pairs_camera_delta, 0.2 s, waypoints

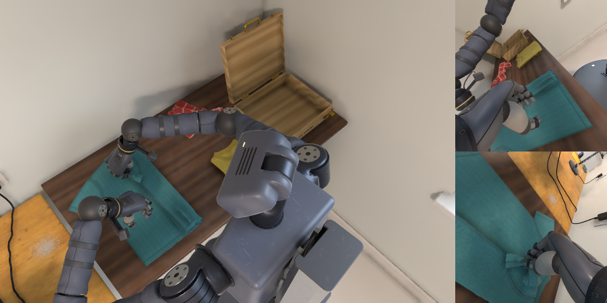R -358 76 1409, 1 32 95, -67 70 -23, 0, tips 15 42 125, 21 54 126, 3 50 127, -13 47 121, -27 49 109. L -273 210 1223, -3 56 82, -70 57 -42, 30, tips 15 -24 124, 21 -69 125, 4 -69 125, -13 -70 121, -28 -72 109. Base. Camera 1266, 4 -57 -82

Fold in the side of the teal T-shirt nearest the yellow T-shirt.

R: position x=-3 y=+2 z=-3 rotation rx=+3.7 ry=+0.9 rz=-1.7 thumb thumb_x=+5 thumb_y=+41 thumb_z=-23 index index_x=-2 index_y=-24 index_z=-12 middle middle_x=+3 middle_y=-14 middle_z=-8 ring ring_x=+0 ring_y=+1 ring_z=+0 little little_x=+0 little_y=+0 little_z=+0 | L: position x=+0 y=+0 z=+0 thumb thumb_x=+0 thumb_y=+0 thumb_z=+0 index index_x=+0 index_y=-1 index_z=+0 middle middle_x=+0 middle_y=+0 middle_z=+0 ring ring_x=+0 ring_y=+0 ring_z=+0 little little_x=-1 little_y=+1 little_z=+0 | base forward=+0 left=+0 turn_left=+0.0
